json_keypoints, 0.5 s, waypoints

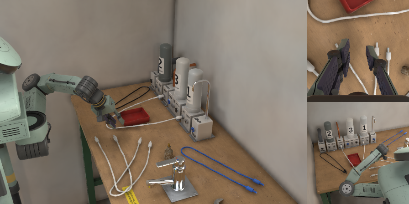R 584 88 96, 50 13 -86, 79 -49 38, 30. Base. Camera 250 -1147 949, 33 80 -51, 93 -38 1
{"arm": {"points": [524.1, 72.6, 198.9, 564.1, 100.0, 86.4, 603.2, 75.8, 105.4]}, "base": [0.0, 0.0, 0.000]}

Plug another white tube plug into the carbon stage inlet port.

{"arm": {"points": [505.5, 71.7, 201.4, 485.6, 92.5, 82.3, 535.3, 89.5, 83.9]}, "base": [0.1, 0.0, 0.000]}
